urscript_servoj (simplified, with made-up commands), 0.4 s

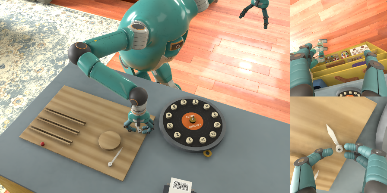R joints 118 118 -102 112 -79 76 150, 386 -494 16, 0 0 -100, 69 72 0, 25, tips 0 -21 130, 12 21 131, -12 20 130. L joints 137 112 -84 119 -65 105 38, 370 382 186, 0 0 -100, 100 -2 0, 126, tips 0 75 145, 12 -74 147, -12 -74 146. Torso joints 374. Base. Camera 870 -916 986, -48 45 -75, 69 73 0
right: servoj([2.0624, 2.0659, -1.7746, 1.9618, -1.3858, 1.3332, 2.6241])
right: rq_move(205)
right: set_thumb([0.000, -0.021, 0.130])
right: set_index([0.012, 0.021, 0.131])
right: set_middle([-0.012, 0.020, 0.130])
left: servoj([2.3958, 1.9536, -1.4656, 2.0846, -1.1319, 1.8314, 0.6711])
left: rq_move(0)
left: set_thumb([0.000, 0.075, 0.145])
left: set_index([0.012, -0.074, 0.147])
left: set_middle([-0.012, -0.074, 0.146])
set_torso([0.374])
set_base([0.000, 0.000, 0.0000])

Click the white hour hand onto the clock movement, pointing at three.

right: servoj([2.0529, 2.0632, -1.7817, 1.9635, -1.3904, 1.3153, 2.6253])
right: rq_move(210)
right: set_thumb([0.000, -0.019, 0.130])
right: set_index([0.012, 0.018, 0.131])
right: set_middle([-0.012, 0.018, 0.130])
left: set_index([0.012, -0.073, 0.146])
set_base([0.000, 0.000, -0.0004])
